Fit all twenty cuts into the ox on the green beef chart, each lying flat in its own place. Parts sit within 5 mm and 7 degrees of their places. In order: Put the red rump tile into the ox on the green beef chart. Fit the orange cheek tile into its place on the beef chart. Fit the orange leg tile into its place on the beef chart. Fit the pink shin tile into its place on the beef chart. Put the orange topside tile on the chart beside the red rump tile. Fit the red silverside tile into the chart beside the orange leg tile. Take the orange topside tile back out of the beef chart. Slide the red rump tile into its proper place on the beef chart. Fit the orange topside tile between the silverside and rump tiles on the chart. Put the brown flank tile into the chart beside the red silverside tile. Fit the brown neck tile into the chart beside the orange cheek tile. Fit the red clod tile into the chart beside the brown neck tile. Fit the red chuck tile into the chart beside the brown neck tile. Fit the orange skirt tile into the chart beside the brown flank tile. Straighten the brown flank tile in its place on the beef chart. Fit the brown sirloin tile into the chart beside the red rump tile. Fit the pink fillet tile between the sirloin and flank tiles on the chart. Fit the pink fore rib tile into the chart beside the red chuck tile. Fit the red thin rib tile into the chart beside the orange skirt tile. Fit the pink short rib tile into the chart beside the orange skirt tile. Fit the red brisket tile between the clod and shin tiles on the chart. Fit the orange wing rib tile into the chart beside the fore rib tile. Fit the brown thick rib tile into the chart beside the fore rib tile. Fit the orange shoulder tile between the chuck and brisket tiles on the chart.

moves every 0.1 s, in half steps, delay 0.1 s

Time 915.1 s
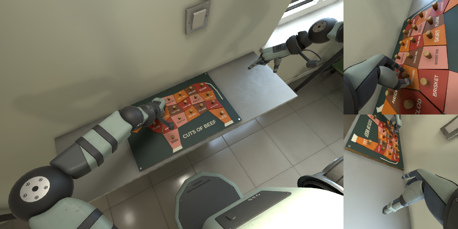C566 R584636360499600499402500522061t513489603i512589604m506537562r491534555e615547300 L480655324502600500477501403013t512479604i513443606m506463562r492466555e435578248

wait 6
L499496497
L499494497
L499480497
L499460497
L497446496e500478491
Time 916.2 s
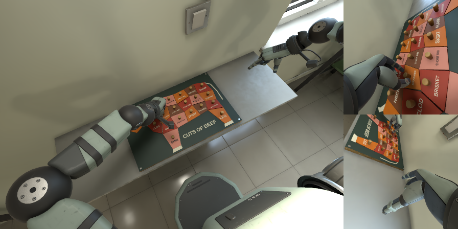C566 R584636360499600499402500522061t513489603i512589604m506537562r491534555e615547300 L480651324502600500477501403013t512479604i513443606m506463562r492466555e436575247

L495442493
L487448486t500503500i500497500
L475450478t500506500i500494500
L461458466t500510500i500491500
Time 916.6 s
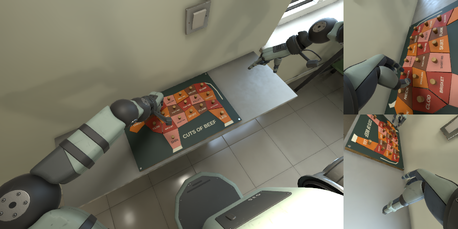C566 R584636360499600499402500522061t513489603i512589604m506537562r491534555e615547300 L478640322502600501477501403016t512481604i513440606m506463562r492466555e434570242

L447464454t500511500i500489500
L437472444t500512500i500488500
L429478438499500502500t500512500i500488500e465508425
L425486436t500512500i500488500
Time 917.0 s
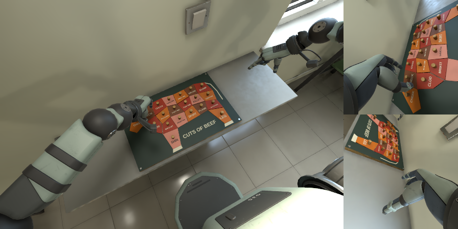C566 R584636360499600499402500522061t513489603i512589604m506537562r491534555e615547300 L465634311501600501477501403036t512494604i513427606m506463562r492466555e427569228

L424494438t500512500i500489499
L425498436t500512499i500489498
L425498436497502501500t500510499i500492498
L431498439
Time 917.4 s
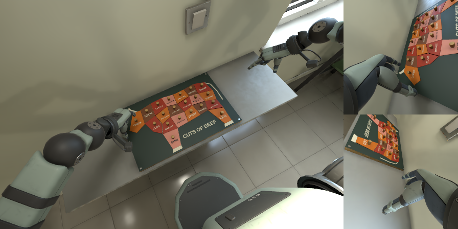C566 R584636360499600499402500522061t513489603i512589604m506537562r491534555e615547300 L449633298501600500477500403057t512508604i512413604m506463562r492466555e422573210

L436500446499500502500
L450500458
L467498469
L481498481
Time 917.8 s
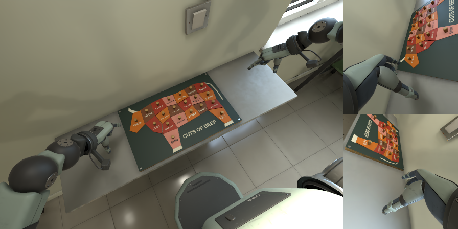C566 R584636360499600499402500522061t513489603i512589604m506537562r491534555e615547300 L438633289500600500477500403061t512511603i512411604m506463562r492466555e420577199

hold
hold
hold
hold
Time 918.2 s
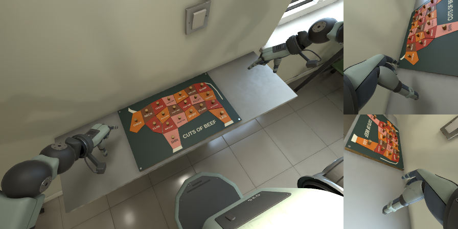C566 R584636360499600499402500522061t513489603i512589604m506537562r491534555e615547300 L437633288500600499477499403061t512511603i512411604m506463562r492466555e420578198

hold
hold
hold
hold
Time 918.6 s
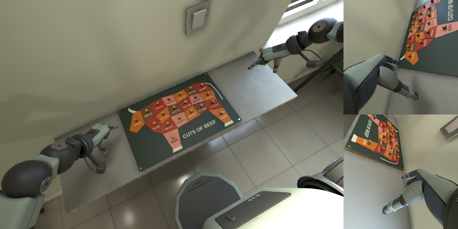C566 R584636360499600499402500522061t513489603i512589604m506537562r491534555e615547300 L437633288500600499477499403061t512511603i512411604m506463562r492466555e420578198

hold
hold
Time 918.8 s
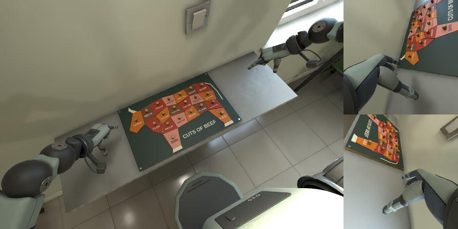C566 R584636360499600499402500522061t513489603i512589604m506537562r491534555e615547300 L437633288500600499477499403061t512511603i512411604m506463562r492466555e420578198

hold
hold
hold
hold
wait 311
done
